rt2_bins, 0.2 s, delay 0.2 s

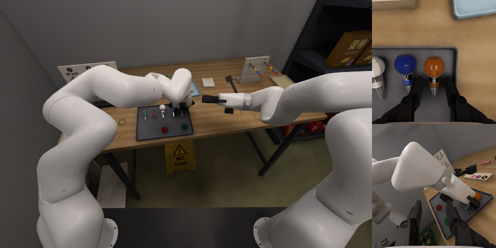R 532 -100 184, 17 98 -3, 80 -16 -58, 47. L 630 21 32, 29 4 -96, 15 -99 0, 44. Camera -24 0 644, 66 0 -75, -1 -100 0

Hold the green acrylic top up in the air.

0 126 120 128 126 116 128 120 128 128 140 128 128 128 126
